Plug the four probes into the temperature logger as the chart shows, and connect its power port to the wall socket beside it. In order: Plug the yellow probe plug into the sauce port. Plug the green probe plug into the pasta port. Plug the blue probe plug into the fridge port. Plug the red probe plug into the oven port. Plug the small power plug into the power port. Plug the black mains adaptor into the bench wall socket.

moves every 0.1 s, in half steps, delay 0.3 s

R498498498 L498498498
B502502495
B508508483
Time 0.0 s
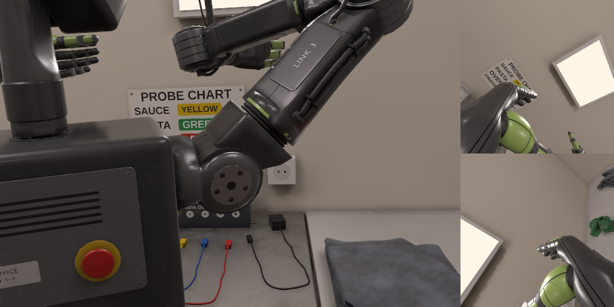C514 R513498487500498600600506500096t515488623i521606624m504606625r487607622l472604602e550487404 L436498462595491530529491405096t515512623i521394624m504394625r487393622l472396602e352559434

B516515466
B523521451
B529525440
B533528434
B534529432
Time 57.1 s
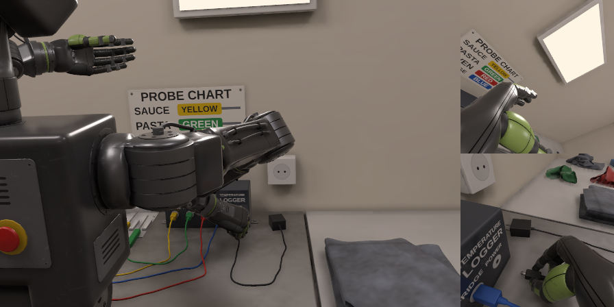C514 R504627527509585552599500483001t512538623i516561626m507546563r490543556l478542550e518547462 L445498482599491492491491401096t515512623i521394624m504394625r487393622l472396602e357559487

Rt500499500i500501500
R499498496t500497500i500503500
Rt500495500i499505500
Rt502488501i500509499m500498504r500498504l500499503
Rt502491501i499506499m500497505r500499503
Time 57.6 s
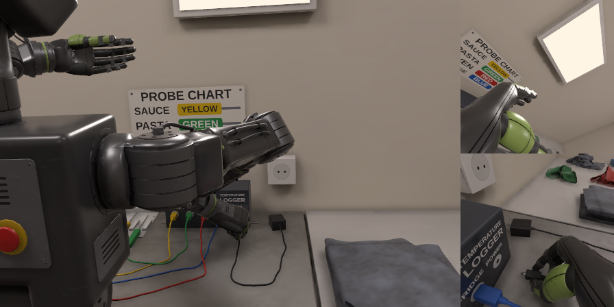C514 R504627527509585552599500483002t512537623i515562627m507546563r490543556l478542550e517547462 L445498482599491492491491401096t515512623i521394624m504394625r487393622l472396602e357559487

Rt502494501i500502499m500499505r500498507l501498506
Rm500500506r500499504l501499503
Rm500500506l500500502
Rt501500500i500499500r500500502l500500502
R499496496500504500500t501500500
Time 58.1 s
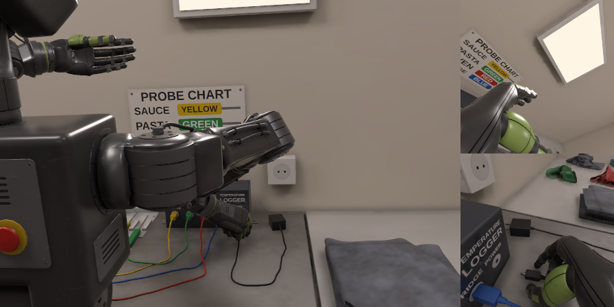C514 R504628527509585552598500483016t514526624i515570626m507543567r490541560l478540554e518547462 L445498482599491492491491401096t515512623i521394624m504394625r487393622l472396602e357559487

R499496494500508500500m500501501r500500502
R497498491500512500500r500500502l500500502
R496498489500512500500r500500502
R495498493500508500500
Rl501500501
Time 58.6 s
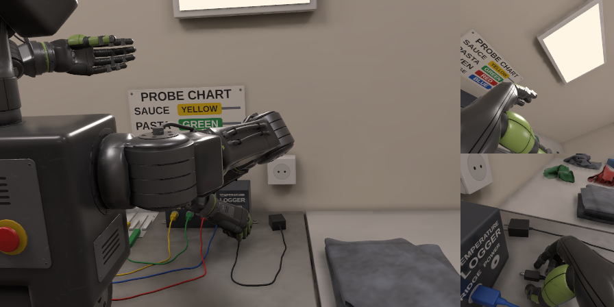C514 R504627526510585551598500480016t515525624i515569625m507543573r490540564l478539558e517547462 L445498482599491492491491401096t515512623i521394624m504394625r487393622l472396602e357559487

hold
R500496498
R500496498500498500500t500504500i500495500
R500498498500490500500
R500498498502484498500t500504500i500494500
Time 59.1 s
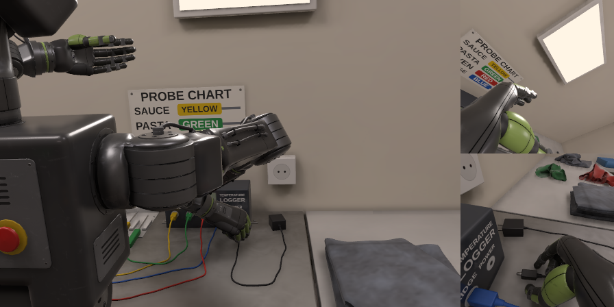C514 R503628525513585550597500474016t515525624i515569625m507544574r490540566l479539560e516548463 L445498482599491492491491401096t515512623i521394624m504394625r487393622l472396602e357559487

R502498498502484498500t500504500i500494500
R502498498500486500500i500494500
R500498498500492500500t500504500i501494500
Rt500504500i501494500
R498498500t500502500i500498500
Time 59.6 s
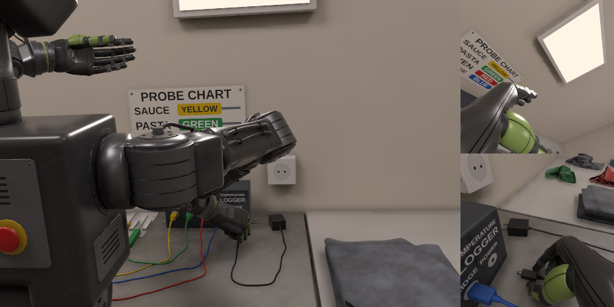C514 R504628525509585552599500484007t515531624i515562626m507544574r490540566l479539560e518547461 L445498482599491492491491401096t515512623i521394624m504394625r487393622l472396602e357559487

Rt500503499i500495498l500500499
Rt501508497i502491496m500500498r500500497l500500497
R500496498t501511496i502488495m500500497
R500480498i502489496m500500497r500500497l501500497
R500462500t501511497m500500497r500500497l501501498
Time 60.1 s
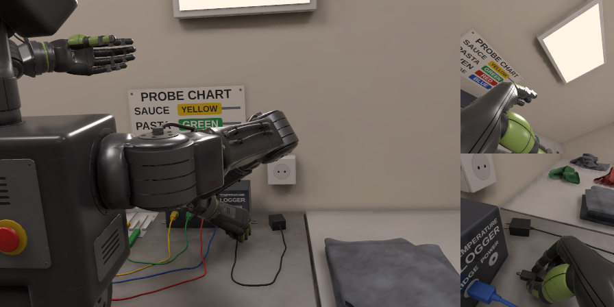C514 R504628525507585552599500487004t515532624i516558626m507544574r490540566l479539559e519547461 L445498482599491492491491401096t515512623i521394624m504394625r487393622l472396602e357559487

R495454503500502500500m500500497l501501498
R493458505500506500500m500500497r500500497l500500498
R490472515500512500500
R486486522500516500500m500500497r500501497l500500498
R490496525500514500500
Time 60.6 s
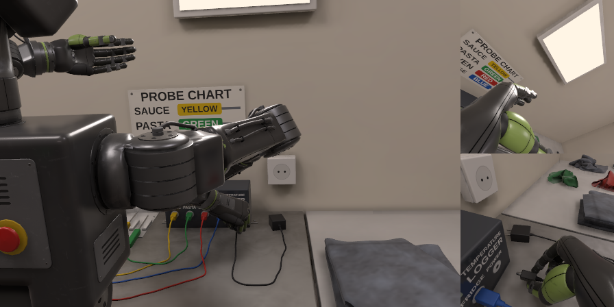C514 R503621526508585552599500485003t515533624i516557625m507544569r490540561l479540555e520543460 L445498482599491492491491401096t515512623i521394624m504394625r487393622l472396602e357559487

R496498526m500500497r500501498l500501498
R500498516
R499498504m500501497r499501498
hold
Rl500501499
